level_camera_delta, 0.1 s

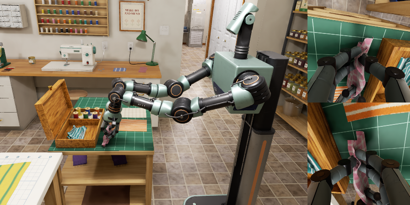R -218 659 1182, -19 97 -15, 98 18 -9, 0, tips 0 -10 146, 12 2 148, -12 3 148. L -209 655 1080, -21 98 6, -96 -20 -17, 0, tips 0 7 146, 12 -4 148, -12 -4 146. Base. Camera 1582, 1 40 92, 100 -3 0

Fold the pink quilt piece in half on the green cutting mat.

R509509500499500496500t500516492i500488493m500488494 L510510501500500495500t500485493i500514493m500510495 B500500500
